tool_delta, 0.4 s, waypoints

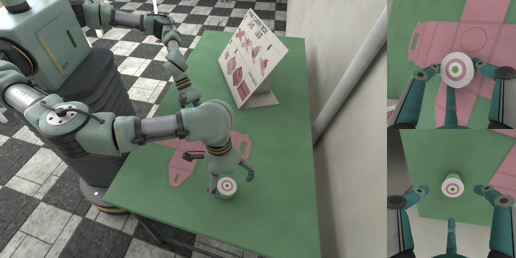R 70 531 259, 20 98 -6, 58 -7 81, 97, tips 0 -57 146, 49 28 147, -49 28 147. L -8 600 542, 35 77 -53, -90 11 -43, 43, tips 0 50 146, 18 -12 150, -14 -10 149. Base. Camera 1438, -4 76 64, 100 6 0

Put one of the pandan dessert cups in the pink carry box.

R499500500500500500501t500500500i500500500m500500500 L500500501500500500515t500514499i505498499m495498499 B500500501
